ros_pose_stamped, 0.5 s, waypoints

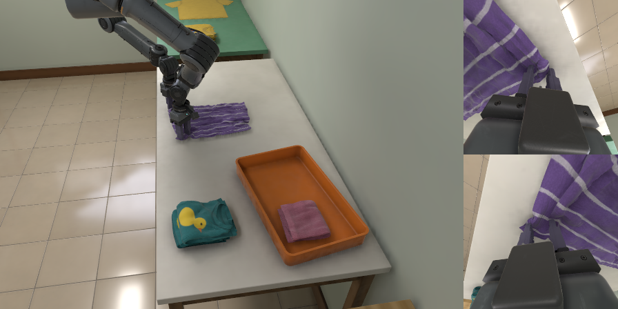R 232 -105 18, 0 -1 -100, 71 70 -1, 34. L 196 112 18, -1 0 -100, -71 71 1, 28. Base. Camera 229 -1386 933, 12 77 -63, 99 -16 0
right_pose: {position: {x: 0.2322, y: -0.1055, z: 0.0177}, orientation: {x: -0.385, y: -0.923, z: 0.003, w: 0.001}}
right_gripper: {position: 0.0341}
left_pose: {position: {x: 0.1963, y: 0.1122, z: 0.0175}, orientation: {x: 0.381, y: -0.924, z: -0.002, w: 0.002}}
left_gripper: {position: 0.0283}
base: {forward: 0.0000, left: 0.0000, turn_left: 0.000}

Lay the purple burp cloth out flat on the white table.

right_pose: {position: {x: 0.2295, y: -0.1278, z: 0.1163}, orientation: {x: -0.501, y: -0.865, z: 0.003, w: 0.000}}
left_pose: {position: {x: 0.2111, y: 0.1169, z: 0.1157}, orientation: {x: 0.499, y: -0.867, z: -0.002, w: 0.000}}
base: {forward: 0.0001, left: 0.0002, turn_left: 0.000}
